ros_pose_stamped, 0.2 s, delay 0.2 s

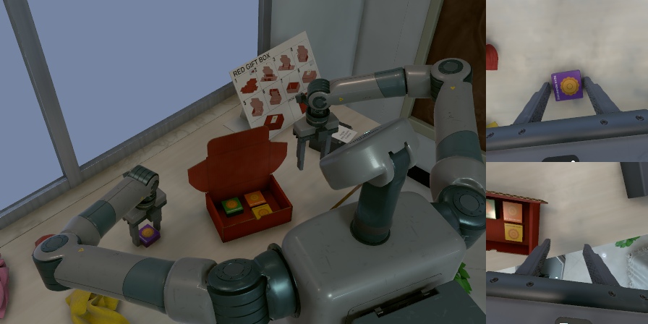R 608 -220 161, 0 -1 -100, -1 -100 1, 70. L 641 323 21, 13 6 -99, 44 -90 0, 72. Base. Camera -373 414 1233, 68 -28 -68, -38 -93 0
right_pose: {position: {x: 0.6081, y: -0.2199, z: 0.1615}, orientation: {x: 1.000, y: -0.003, z: -0.001, w: 0.003}}
right_gripper: {position: 0.0698}
left_pose: {position: {x: 0.6410, y: 0.3226, z: 0.0210}, orientation: {x: -0.971, y: -0.227, z: -0.069, w: 0.017}}
left_gripper: {position: 0.0717}
base: {forward: 0.0000, left: 0.0000, turn_left: 0.000}

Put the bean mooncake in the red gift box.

right_pose: {position: {x: 0.6082, y: -0.2199, z: 0.1614}, orientation: {x: 1.000, y: -0.003, z: -0.001, w: 0.002}}
left_pose: {position: {x: 0.6407, y: 0.3225, z: 0.0208}, orientation: {x: -0.971, y: -0.227, z: -0.068, w: 0.017}}
left_gripper: {position: 0.0672}
base: {forward: -0.0002, left: 0.0000, turn_left: 0.000}
